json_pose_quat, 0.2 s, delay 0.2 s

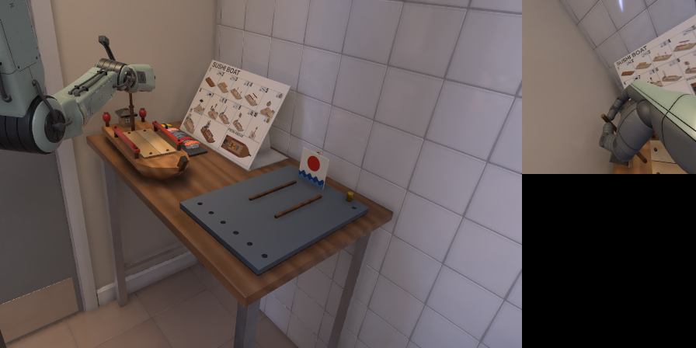R 297 591 1071, -28 89 -36, 96 28 -3, 1, tips 23 41 129, 25 67 130, 8 54 75, -14 51 68. Base. Camera 230 -644 1372, 38 80 -46, 92 -37 10
{"arm": {"position": [0.297, 0.591, 1.071], "rotation": [0.462, -0.500, -0.655, -0.329], "gripper": 0.001, "thumb": [0.023, 0.041, 0.129], "index": [0.025, 0.067, 0.130], "middle": [0.008, 0.054, 0.075], "ring": [-0.014, 0.051, 0.068]}, "base": [0.000, 0.000, 0.000]}

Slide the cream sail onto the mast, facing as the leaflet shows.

{"arm": {"rotation": [0.462, -0.499, -0.655, -0.330], "gripper": 0.009, "thumb": [0.022, 0.036, 0.129], "index": [0.024, 0.076, 0.130], "middle": [0.008, 0.051, 0.086], "ring": [-0.013, 0.050, 0.077]}}
